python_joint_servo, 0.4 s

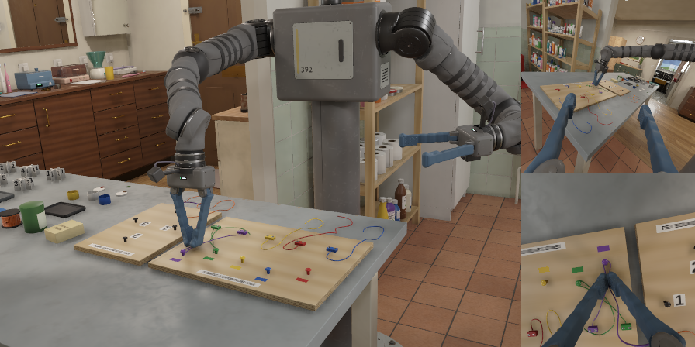R joints 84 7 -107 44 -107 77 -159, 716 -81 31, 15 3 -99, -8 -100 -4, 0. L joints -33 39 31 118 -71 73 -95, 376 317 172, 53 -84 -7, -84 -54 9, 124. Camera 1582 539 487, -85 -44 -29, -44 89 -6
right.servo_j([1.468, 0.120, -1.872, 0.769, -1.863, 1.351, -2.774])
right.gripper.move(0.000)
left.servo_j([-0.582, 0.679, 0.534, 2.053, -1.240, 1.271, -1.664])
left.gripper.move(0.124)

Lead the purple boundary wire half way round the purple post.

right.servo_j([1.472, 0.136, -1.875, 0.813, -1.870, 1.349, -2.740])
